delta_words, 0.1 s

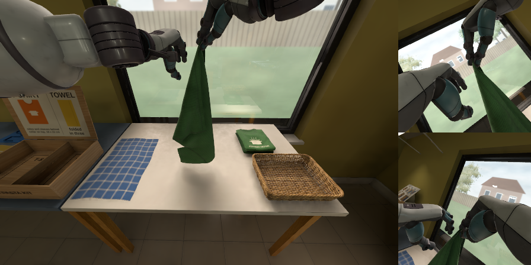R 14 3 517, -50 74 44, -32 -64 70, 0, tips 21 48 154, 30 64 155, 7 62 155. L -71 79 531, 19 71 68, -18 70 -69, 50, tips 22 -23 153, 30 -93 154, 6 -93 154. Base. Head 0 35. Camera 581, 0 57 82, 100 0 0

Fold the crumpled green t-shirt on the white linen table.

R right 0t503530488i499479491m500491496 L open 1t500501499i500500500m500500500 B500500500
